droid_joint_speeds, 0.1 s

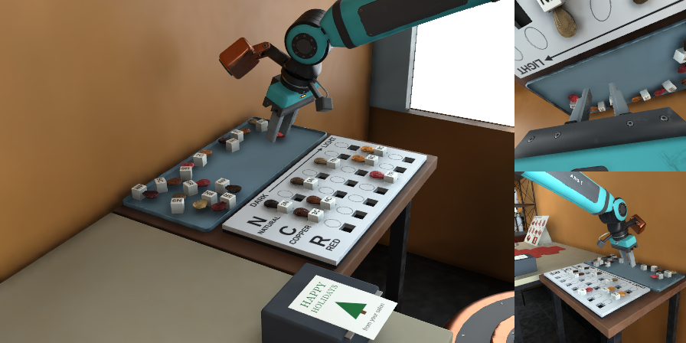R joints 13 -5 119 -6 46 18, 636 -154 67, 33 -16 -93, 46 89 1, 33. Base. Camera 408 996 589, 21 -86 -46, -98 -22 -3

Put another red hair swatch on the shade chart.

[-0.09, 0.19, -0.05, -0.79, -0.61, 0.93, 0.70, 0.000, 0.000, 0.00]
